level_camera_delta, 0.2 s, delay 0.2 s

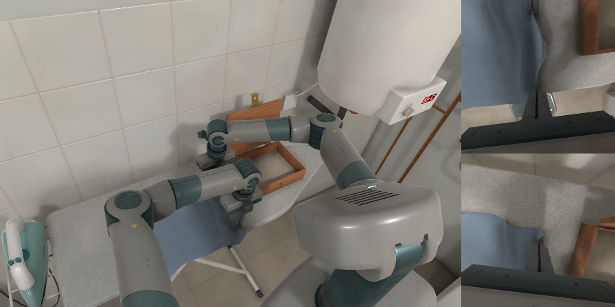R 11 923 770, 0 100 -1, 86 1 52, 2. L 96 921 600, -1 100 0, 86 1 51, 3. Base. Camera 1827, 6 70 71, 100 -8 0

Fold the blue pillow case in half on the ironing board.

R491487494500500500498 L492487494500500500497 B500500500
